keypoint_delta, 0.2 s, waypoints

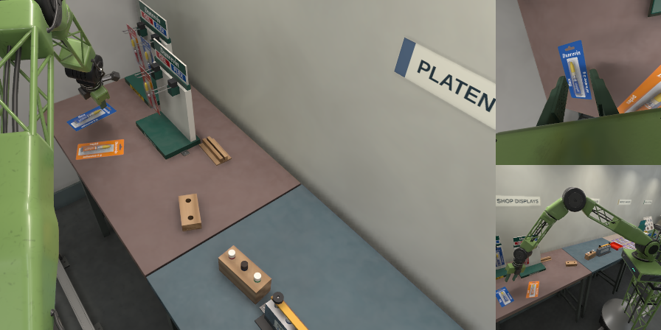R -517 933 1214, -13 89 44, 67 40 -62, 38. Base. Camera 1844, 1 72 70, 100 -1 0

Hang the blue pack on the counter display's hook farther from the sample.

R474496526491520461493509456 B500500500
